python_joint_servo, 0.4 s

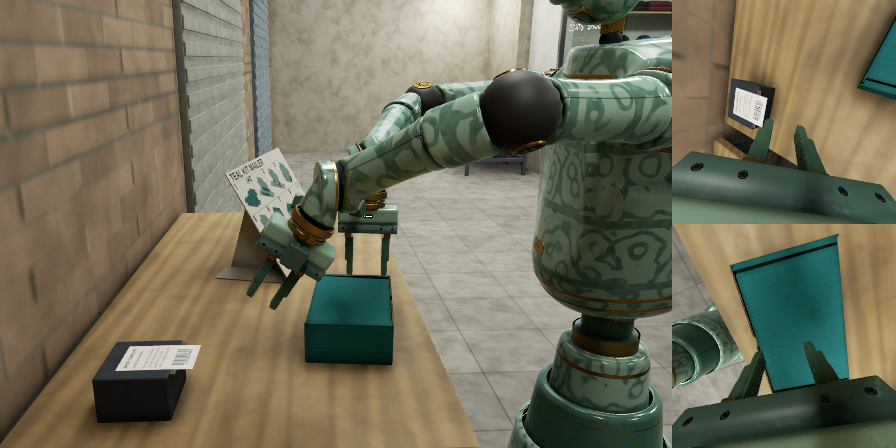R joints 94 0 -107 72 117 -82 6, 487 53 135, 1 7 -100, 100 -1 1, 54. L joints 103 40 -122 84 82 -47 -14, 645 273 168, 54 -3 -84, -84 -9 -54, 30. Torso joints 349. Base. Camera 480 1111 525, 6 -96 -27, -100 -6 0
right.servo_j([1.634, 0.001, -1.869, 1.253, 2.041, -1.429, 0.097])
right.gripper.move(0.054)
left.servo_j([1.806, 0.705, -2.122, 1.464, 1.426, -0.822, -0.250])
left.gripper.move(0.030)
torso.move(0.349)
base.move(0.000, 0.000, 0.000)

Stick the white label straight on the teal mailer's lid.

right.servo_j([1.662, 0.234, -1.759, 1.361, 2.064, -1.384, -0.068])
right.gripper.move(0.001)
left.servo_j([1.780, 0.653, -2.107, 1.350, 1.195, -0.824, -0.115])
